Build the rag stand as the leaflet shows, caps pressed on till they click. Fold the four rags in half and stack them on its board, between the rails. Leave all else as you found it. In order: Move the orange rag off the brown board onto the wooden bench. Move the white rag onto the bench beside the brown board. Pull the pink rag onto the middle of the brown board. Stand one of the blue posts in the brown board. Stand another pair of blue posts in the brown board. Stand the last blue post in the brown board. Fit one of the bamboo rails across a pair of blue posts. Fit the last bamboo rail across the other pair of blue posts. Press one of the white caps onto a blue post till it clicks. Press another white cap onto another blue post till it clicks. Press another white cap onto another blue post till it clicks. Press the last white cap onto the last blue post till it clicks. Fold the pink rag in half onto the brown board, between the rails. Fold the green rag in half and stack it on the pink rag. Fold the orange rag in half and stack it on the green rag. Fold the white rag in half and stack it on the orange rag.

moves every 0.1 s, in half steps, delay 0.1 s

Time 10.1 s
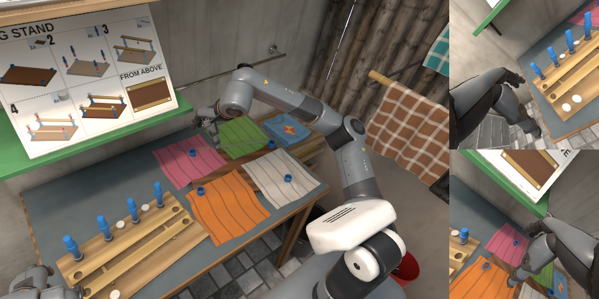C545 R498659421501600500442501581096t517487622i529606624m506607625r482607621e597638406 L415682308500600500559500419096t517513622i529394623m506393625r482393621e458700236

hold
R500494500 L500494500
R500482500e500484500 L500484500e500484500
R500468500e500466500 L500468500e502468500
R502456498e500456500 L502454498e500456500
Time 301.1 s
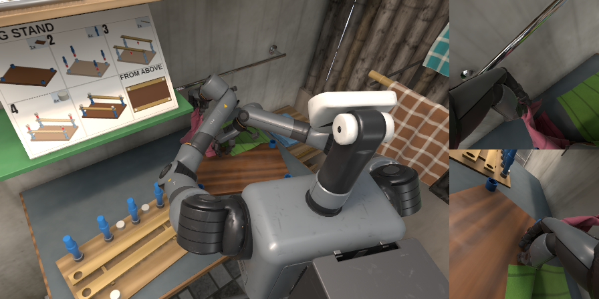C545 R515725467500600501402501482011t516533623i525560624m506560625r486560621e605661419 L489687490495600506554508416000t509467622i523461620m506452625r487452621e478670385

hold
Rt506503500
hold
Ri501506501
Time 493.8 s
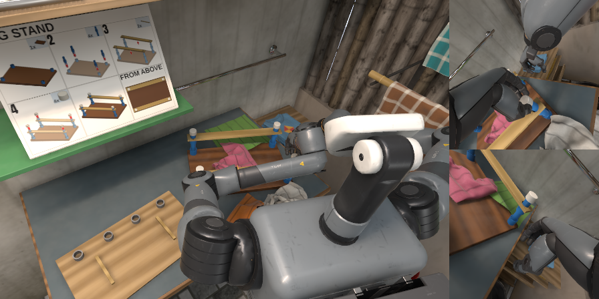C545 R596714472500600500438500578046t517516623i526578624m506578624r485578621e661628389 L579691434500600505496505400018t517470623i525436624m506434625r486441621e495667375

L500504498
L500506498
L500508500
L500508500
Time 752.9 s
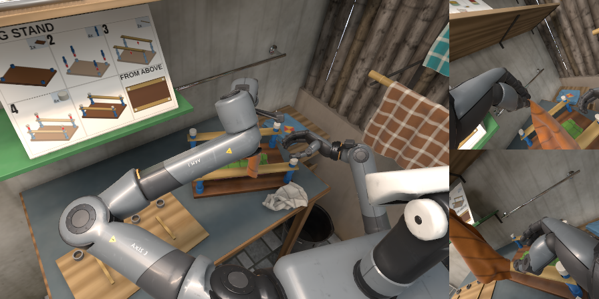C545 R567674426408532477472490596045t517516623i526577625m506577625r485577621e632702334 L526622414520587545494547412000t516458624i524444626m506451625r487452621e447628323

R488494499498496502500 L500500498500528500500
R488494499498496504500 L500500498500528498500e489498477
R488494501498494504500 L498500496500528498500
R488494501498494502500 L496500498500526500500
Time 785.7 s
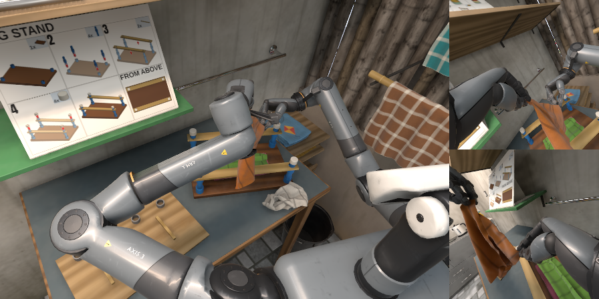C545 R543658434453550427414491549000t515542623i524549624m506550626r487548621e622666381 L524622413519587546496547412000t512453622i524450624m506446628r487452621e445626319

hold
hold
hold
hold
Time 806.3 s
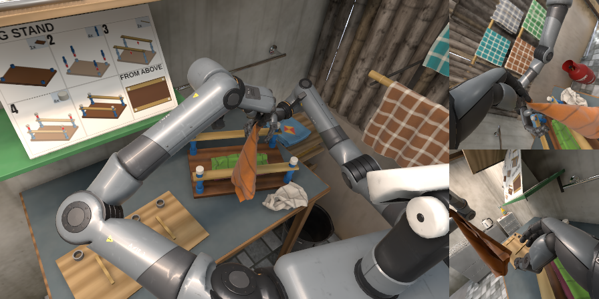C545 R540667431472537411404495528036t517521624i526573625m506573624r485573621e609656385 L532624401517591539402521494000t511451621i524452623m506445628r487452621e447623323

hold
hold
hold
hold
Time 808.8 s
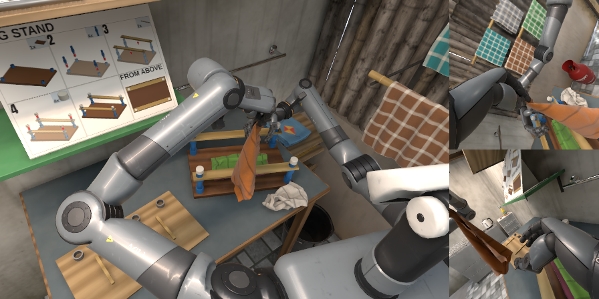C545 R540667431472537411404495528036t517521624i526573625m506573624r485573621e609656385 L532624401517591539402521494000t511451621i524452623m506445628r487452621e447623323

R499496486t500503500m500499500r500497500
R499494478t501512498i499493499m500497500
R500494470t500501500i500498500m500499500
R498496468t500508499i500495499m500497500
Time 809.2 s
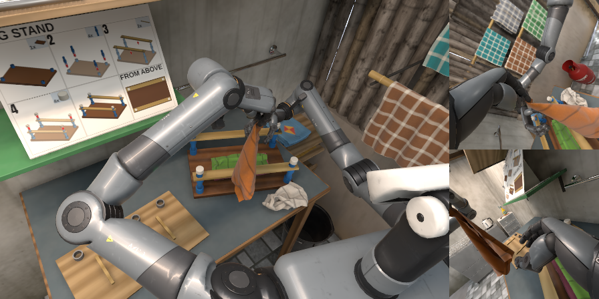C545 R540667429472537412404495528029t517525623i526569625m506572624r485571621e611660384 L532624401517591539402521494000t511451621i524452623m506445628r487452621e447623323

R498496468t499496501i500502500m500499500
R496500470
R494504472
R492506473
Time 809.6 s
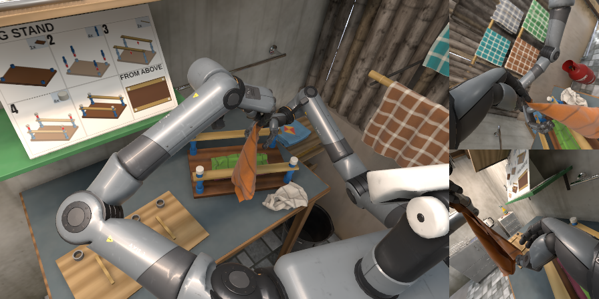C545 R540666422472538412404495528027t517526623i525568624m506570624r485570621e615668380 L532624401517591539402521494000t511451621i524452623m506445628r487452621e447623323

R494506476i500501500
R495506482e510512493
R497504488
hold
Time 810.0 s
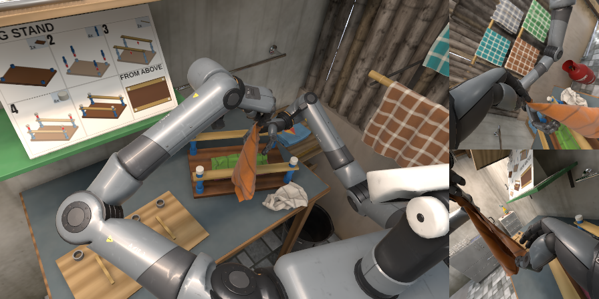C545 R538667416472537412404495528029t516524624i526570624m506570624r485570621e617672377 L532624401517591539402521494000t511451621i524452623m506445628r487452621e447623323

R498500498
hold
hold
Rt500503500i500498500m500498500r500497500
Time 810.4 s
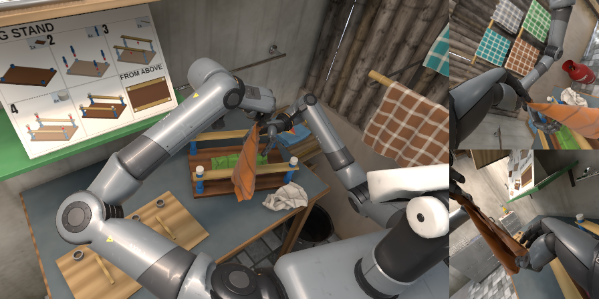C545 R538668416472537411404495528029t516524624i526570624m506570624r485570621e617673377 L532624401517591539402521494000t511451621i524452623m506445628r487452621e447623323

Rt500506500i500496500m500496500r500495500
R502498502m500496500r500495500
Rt500505500i500496500m500495500r500495500
Rt500504500i500496500m500495500r500495500
Rt500504500i500496500m500495500r500495500
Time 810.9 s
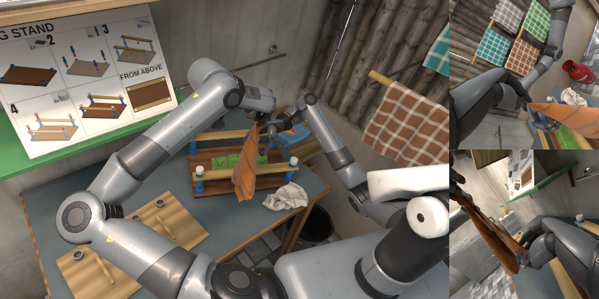C545 R538668416472537411404495528019t516530624i525566624m506565624r486565621e617672377 L532624401517591539402521494000t511451621i524452623m506445628r487452621e447623323

Rt500505500i500496500m500495500r500495500
Rt500505500i500496500m500495500r500495500
Rt500505500i500496500m500495500r500495500
Rt500505500i500495500m500495500r500495500
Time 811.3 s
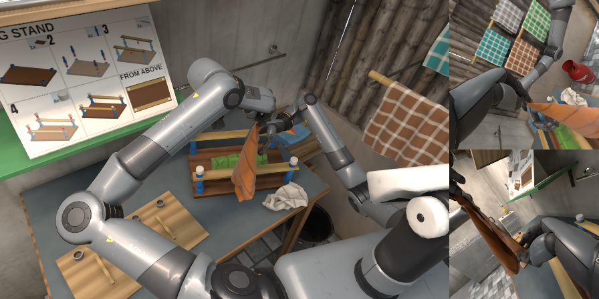C545 R538668416472537411404495528008t516536624i525561625m506559624r486558621e617672377 L532624401517591539402521494000t511451621i524452623m506445628r487452621e447623323

Rt500505500i500495500m500495500r500495500
Rt500505500i500495500m500495500r501494500
Rt500506500i500495500m500495500r501494500
Rt500507499i499494499m500494499
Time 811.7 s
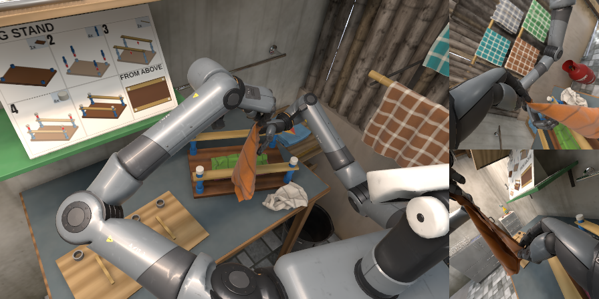C545 R538668416472537411404495528000t516540624i524556625m506554625r487552621e617672377 L532624401517591539402521494000t511451621i524452623m506445628r487452621e447623323

R500500502t500504499i499493499m500494499
R500498504t501507498i500495499m500496498
Rt502519494i499491496m500494496
Rt504531488i499486493m500491495
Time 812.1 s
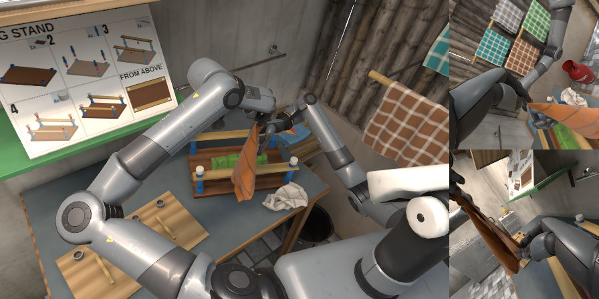C545 R538667416472537411404495528000t516538625i524553626m506551626r487548621e617672377 L532624401517591539402521494000t511451621i524452623m506445628r487452621e447623323

R502500500t505538483i499482491m500489494
hold
hold
hold
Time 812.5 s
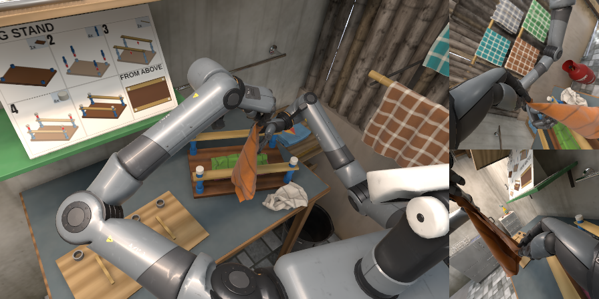C545 R538667417472537411404495528000t516543624i524555626m506551625r487548621e617672377 L532624401517591539402521494000t511451621i524452623m506445628r487452621e447623323

hold
hold
hold
hold
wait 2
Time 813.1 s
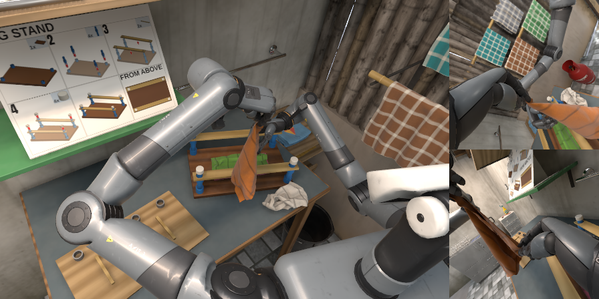C545 R538667417472537411404495528000t516544624i524555626m506551625r487548621e617672377 L532624401517591539402521494000t511451621i524452623m506445628r487452621e447623323

R504492502504504498500 L494502500498494498500
R508484502510508499500 L486504499494488494500
R514476505516512499500 L478506497491482489500
R516470505518516497500 L472508496489476489500
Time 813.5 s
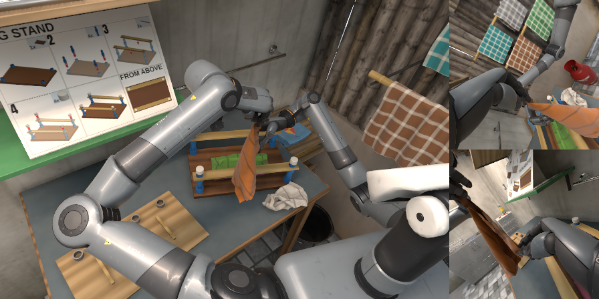C545 R539665417469542415405494531000t516545624i524555626m506551626r487548621e619672377 L530625401517591537404524487000t511451621i524452623m506445628r487452621e446623322

R518468505518518497500t505532485 L470508496487472487500
R518468507520518497500 L470510496487472487500
R518468507520516497500 L470510498487474487500
R516468505520516497500 L472510498487474487500
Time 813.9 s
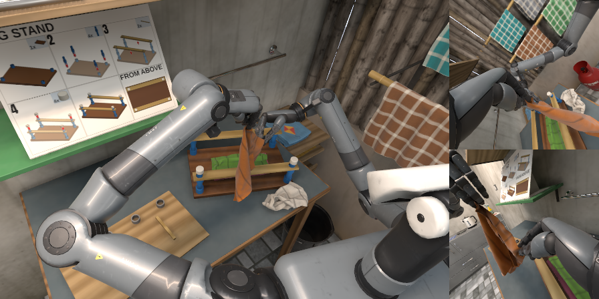C545 R543659419460555427410491542000t516545624i524555626m506552626r487548621e625673376 L524627400519593532411530466000t511451621i524452623m506445628r487452621e443623314

R514468505520518497500 L472512500485474485500
R514468503518518495500 L472512500485476485500
R512468501518518495500 L474514500483478485500
R508468499520518495500 L476516500483478483500
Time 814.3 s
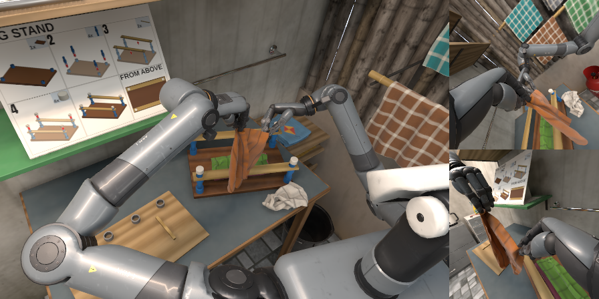C545 R546652421453566441416486552000t516545624i524555626m506552626r487548621e631673375 L518630400524594525423534446000t511451621i524452623m506445628r487452621e441622306

R506470496520516495500 L478518503483478483500
R504472496518516495500 L480520505483480481500
R502472494518518495500 L480522507481482479500
R502472494518518495500 L482522507481484479500e499498488
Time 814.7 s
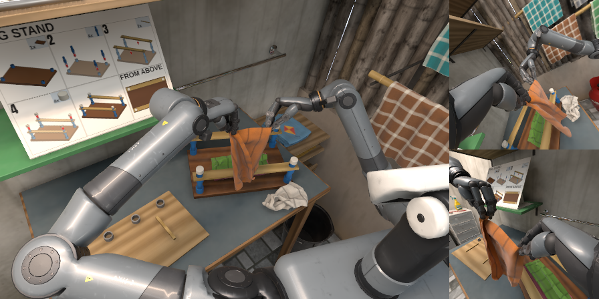C545 R547646421449575458423481560000t516545624i524555626m506552626r487548621e635673374 L513634400534592517438536431000t511451621i524452623m506445628r487452621e440622301

R500470492518518493500 L486524507481484479500
R500470492518518493500 L488526507481486479500
R499472490518518493500 L487526509481488477500
R497472490518518493500 L489528509481488477500
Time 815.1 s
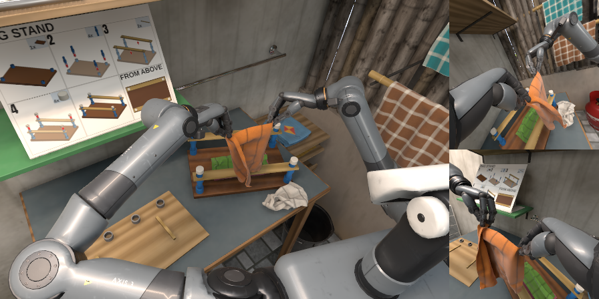C545 R547640420448582477430475567000t516545624i524555626m506552626r487548621e638671374 L511639402548587509452534420000t511451622i524452623m506445628r487452621e439622298

R495472490518518493500 L491528509481488477500
R495472490516518493500 L491528511481488477500
R495474490516518493500 L495530512482490475500
R495476490516518493500 L497530512482490475500
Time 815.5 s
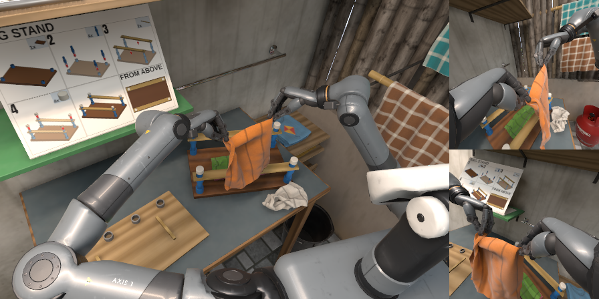C545 R546634418451587495439469573000t516545624i524555626m506552626r487548621e640668376 L509645404562578502465530411000t511451622i524452623m506445628r487452621e439626299

R493476488516518493500 L499532514484490475500
R491476487517520491500 L501532514484490475500
R491478487517520489500 L505532514482490475500
R489480487515520491500 L507534516482492475500
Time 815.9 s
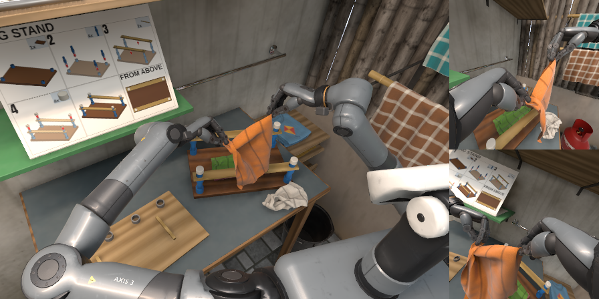C545 R544629417457589513447463577000t516545624i524555626m506552626r487548621e639663379 L510651407576564497477523406000t511451621i524452623m506445628r487452621e439632300

R487482487513520489500 L511536519482494475500
R485484487513520489500 L513534521484494475500e507528520
R485488489511518489500 L513532517486494475500
R487490491509516491500 L511528513487494479500
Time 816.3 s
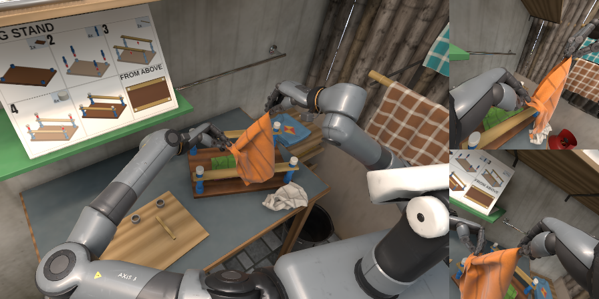C545 R542626414467590528456459580000t516545624i524555626m506552626r487548621e636656383 L513658411588548493485514402000t511451621i524453623m506445628r487452621e440639304

R492490494506512492500 L509522511489496485500
R494492494504508494500 L505514508493496490500
R498496496502504498500
hold
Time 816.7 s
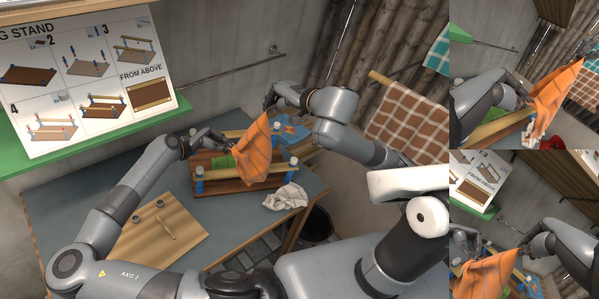C545 R540625413474590534461458582000t516545624i524555626m506552626r487548621e631650386 L515662413593537493489509401000t511451621i524453623m506445628r487452621e442644306

hold
hold
R500498500
hold
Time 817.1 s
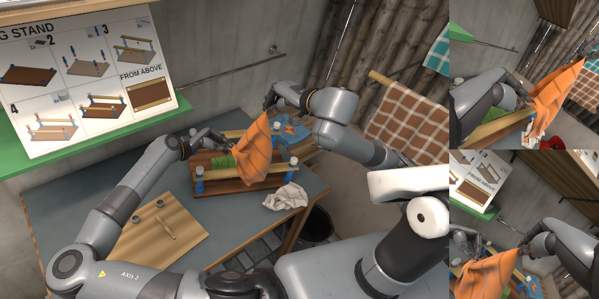C545 R540625413474590534461458582000t516546624i524555626m506552626r487548621e631651386 L515662413592537493489509401000t511451621i524453623m506445628r487452621e442644306

hold
hold
hold
hold
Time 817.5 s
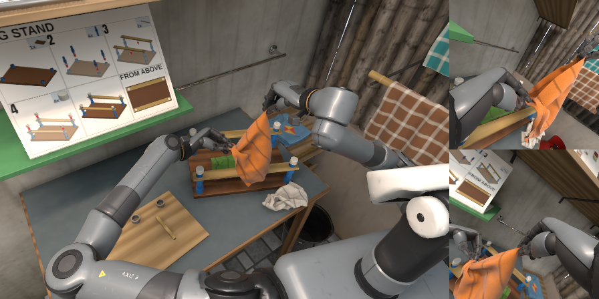C545 R540625413474590534461458582000t516546624i524555626m506552626r487548621e631651386 L515662413592538493489509401000t511451621i524453623m506445628r487452621e442644306

hold
hold
hold
hold
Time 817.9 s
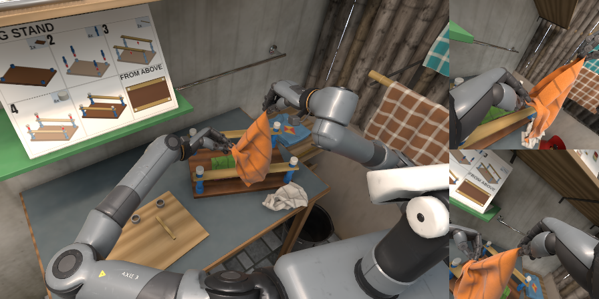C545 R540625413474590534461458582000t516546624i524555626m506552626r487548621e631651386 L515662413592538493489509401000t511451621i524453623m506445628r487452621e442644306

hold
hold
hold
hold
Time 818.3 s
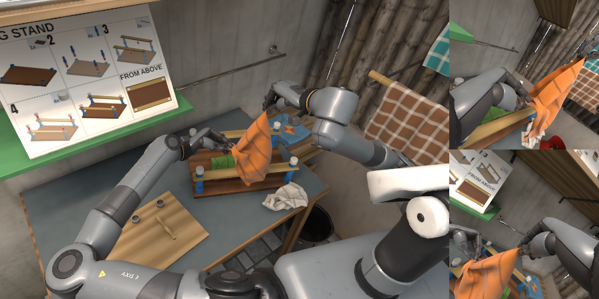C545 R540625413474590534461458582000t516546624i524555626m506552626r487548621e631651386 L515662413592538493489509401000t511451621i524453623m506445628r487452621e442644306

hold
Lm500514493
Lt508484492i500506497m500509495r500496501
Lt506506500i501490501m500497496r499486501
Lt505523502i502477502m500486497r498474502
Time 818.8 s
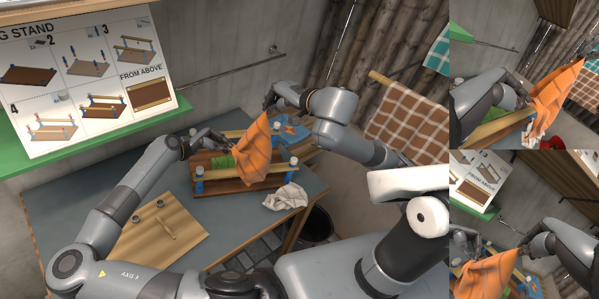C545 R540625413474590534461458582000t516546624i524555626m506552626r487548621e631651386 L515662413592538493489509401000t511451621i524453623m506444628r487450621e442644306

Lt504523502i502477502r498483500
L500500500t506528502i502478501m500489499r499492499
Lt502513501i501491500m500494499r500496499
Lt501505500i500498500m500496499
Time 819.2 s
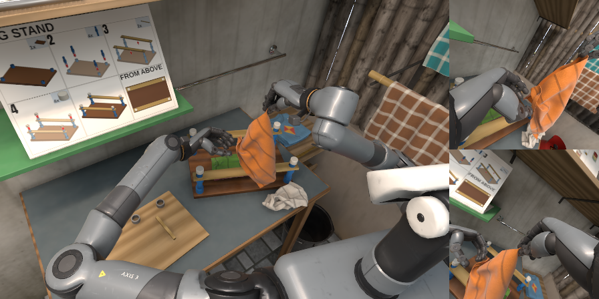C545 R540624413474590534461458582000t516546624i524555626m506552626r487548621e631650386 L514662413592538493489509401034t517478623i526427625m506430625r485430621e442644306

hold
Lt500499500m500499500
hold
hold
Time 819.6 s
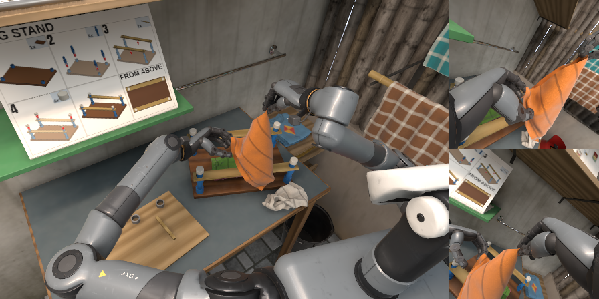C545 R540624413474590534461458582000t516546624i524555626m506552626r487548621e631651386 L514662413592538493489509401036t517480623i526427625m506427624r485427621e442644306

hold
hold
hold
hold
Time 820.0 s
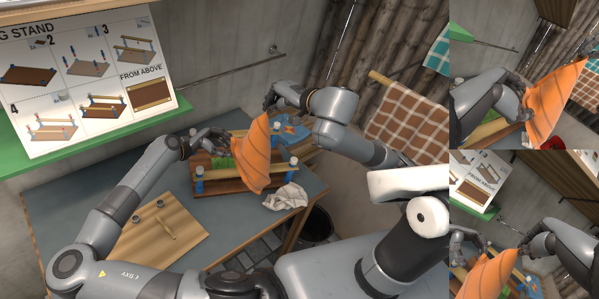C545 R540624413474590534461458582000t516546624i524555626m506552626r487548621e631651386 L515662413592538493489509401036t517480624i526427625m506427624r485427621e442644306

hold
hold
hold
hold
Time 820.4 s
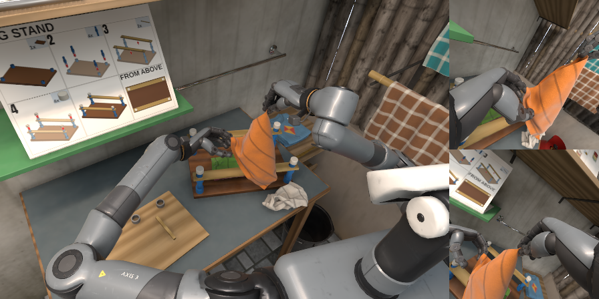C545 R540624413474590534461458582000t516546624i524555626m506552626r487548621e631651386 L515662413592538493489509401036t517480624i526427625m506427624r485427621e442644306

hold
hold
L492506498
L484510495500502498500
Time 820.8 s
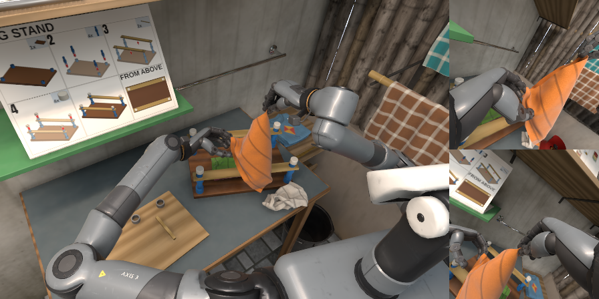C545 R540624413474590534461458582000t516546624i524555626m506552626r487548621e631651386 L514662413592538493489509401036t517480624i526427625m506427624r485427621e442644306

L478512493
L480510493
L488506495
hold
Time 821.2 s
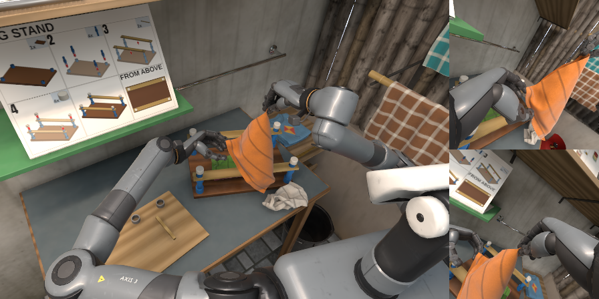C545 R540624413474590534461458582000t516546624i524555626m506552626r487548621e631651386 L510665411593537493489509401036t517480624i526427625m506427624r485427621e442646304

hold
hold
hold
L500500500
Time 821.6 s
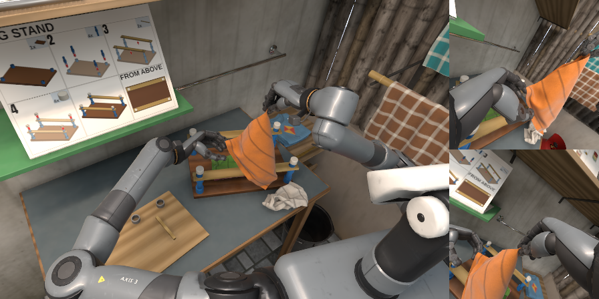C545 R540624413474590534461458582000t516546624i524555626m506552626r487548621e631651386 L510665411593537493489509401036t517480624i526427625m506427624r485427621e442646304

hold
hold
hold
hold
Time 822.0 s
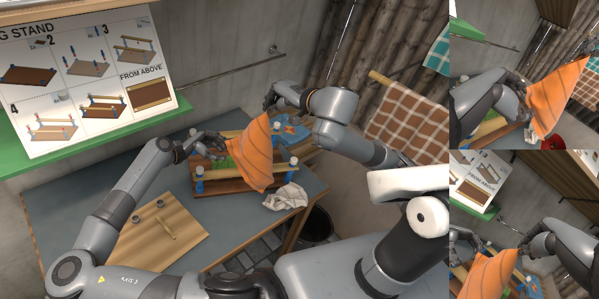C545 R540624413474590534461458582000t516546624i524555626m506552626r487548621e631651386 L510665411593537493489509401036t517480624i526427625m506427624r485427621e442646304

hold
hold
hold
hold
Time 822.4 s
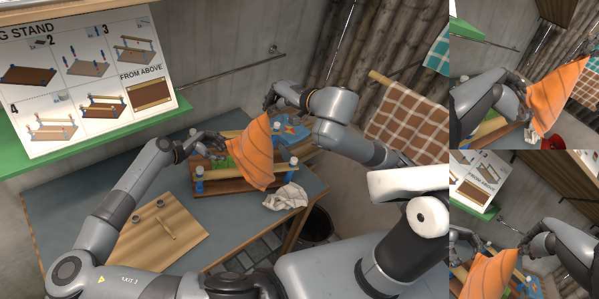C545 R540624413474590534461458582000t516546624i524555626m506552626r487548621e631651386 L510665411593537493489509401036t517480624i526427625m506427624r485427621e442646304

hold
hold
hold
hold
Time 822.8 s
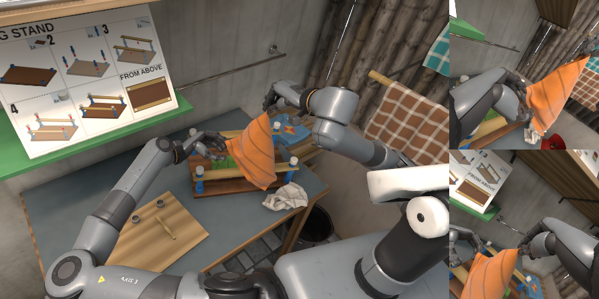C545 R540624413474590534461458582000t516546624i524555626m506552626r487548621e631651386 L510665411593537493489509401036t517480624i526427625m506427624r485427621e442646304

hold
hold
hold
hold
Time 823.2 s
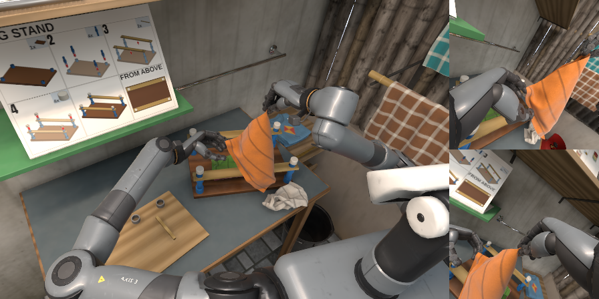C545 R540624413474590534461458582000t516546624i524555626m506552626r487548621e631651386 L510665411593537493489509401036t517480624i526427625m506427624r485427621e442646304

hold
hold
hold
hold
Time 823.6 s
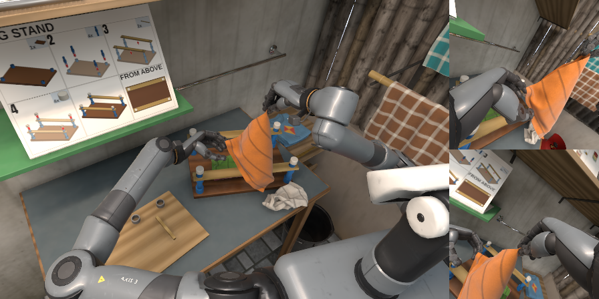C545 R540624413474590534461458582000t516546624i524555626m506552626r487548621e631651386 L510665411593537493489509401036t517480624i526427625m506427624r485427621e442646304

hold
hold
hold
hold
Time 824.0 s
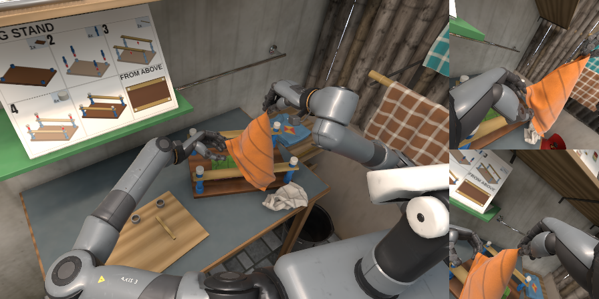C545 R540624413474590534461458582000t516546624i524555626m506552626r487548621e631651386 L510665411593537493489509401036t517480624i526427625m506427624r485427621e442646304

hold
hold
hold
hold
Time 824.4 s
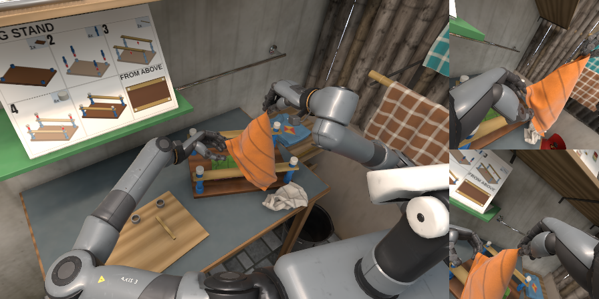C545 R540624413474590534461458582000t516546624i524555626m506552626r487548621e631651386 L510665411593537493489509401036t517480624i526427625m506427624r485427621e442646304

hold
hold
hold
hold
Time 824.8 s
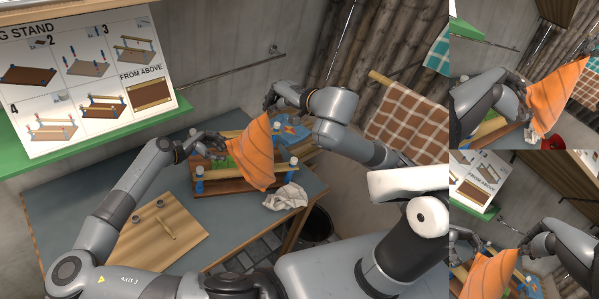C545 R540624413474590534461458582000t516546624i524555626m506552626r487548621e631651386 L510665411593537493489509401036t517480624i526427625m506427624r485427621e442646304

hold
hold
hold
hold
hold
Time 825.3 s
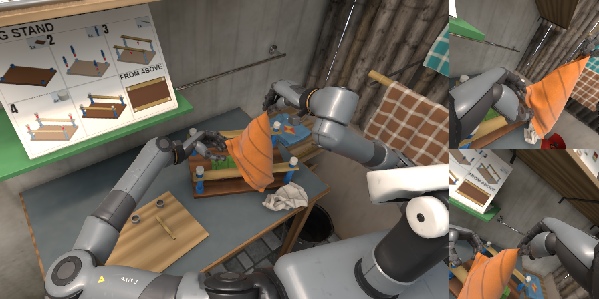C545 R540624413474590534461458582000t516546624i524555626m506552626r487548621e631651386 L510665411593537493489509401036t517480624i526427625m506427624r485427621e442646304

L498504500
L496506502
L494510504
L492512503
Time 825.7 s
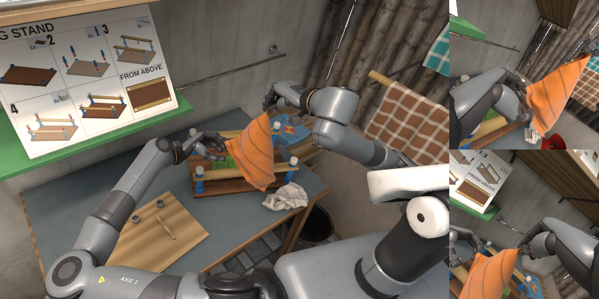C545 R540624413474590534461458582000t516546624i524555626m506552626r487548621e631651386 L510665412593537493489509401036t517480624i526427625m506427624r485427621e442647304

L492514503
L492512505
L492512505500498502500
L494510504
